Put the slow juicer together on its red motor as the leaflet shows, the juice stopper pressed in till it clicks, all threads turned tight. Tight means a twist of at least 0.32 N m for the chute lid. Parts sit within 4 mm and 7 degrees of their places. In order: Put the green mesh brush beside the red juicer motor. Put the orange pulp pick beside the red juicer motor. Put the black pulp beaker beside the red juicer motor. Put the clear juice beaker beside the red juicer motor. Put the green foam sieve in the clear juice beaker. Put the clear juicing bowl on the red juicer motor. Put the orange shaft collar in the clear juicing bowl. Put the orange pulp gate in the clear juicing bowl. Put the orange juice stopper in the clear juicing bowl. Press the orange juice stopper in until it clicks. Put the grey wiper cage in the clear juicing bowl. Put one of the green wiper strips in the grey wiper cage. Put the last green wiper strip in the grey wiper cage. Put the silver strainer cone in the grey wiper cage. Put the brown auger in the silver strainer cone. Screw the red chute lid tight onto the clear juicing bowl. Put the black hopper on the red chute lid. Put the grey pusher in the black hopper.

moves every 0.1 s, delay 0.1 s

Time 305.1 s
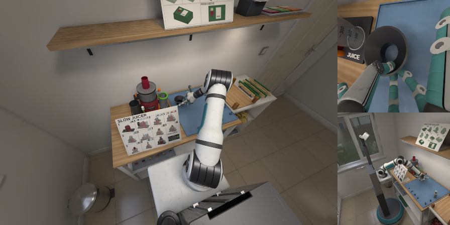C552 R535700440447580528571560462004t500492647i611464631m507508648r493508648l390464632e550578352 E480552

Rt500509494i500501500m494493494r507493493l499499499
Rt500517488i497501502m490488487r511487486l502500501
Rt500523483i495502505m487484482r514483482l505501504
R500497499t500520485i494502505m487484484r513483484l507502505
R499488499t500520486i495501504m487483486r513482485l506502505
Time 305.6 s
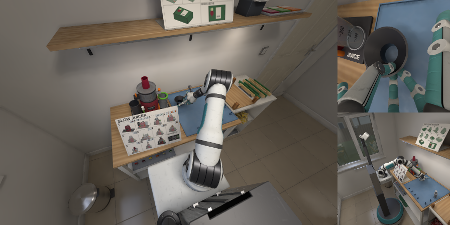C552 R535700440447580528571560462000t500495646i607465635m506507647r494507648l392465633e550578351 E480552

R497479499t500519487i496501503l506502505
R493474497500501500500i496501503l506502504
R491474496500502501500l506502504
R493483497
Rl505502503
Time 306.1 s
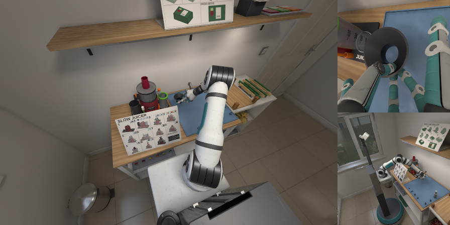C552 R532690439447580529570560461000t500495646i601467639m506507647r494508647l401468640e548571348 E480552

hold
hold
Rm488484487l503501501
hold
R496492497t500520486r514482485l503501501
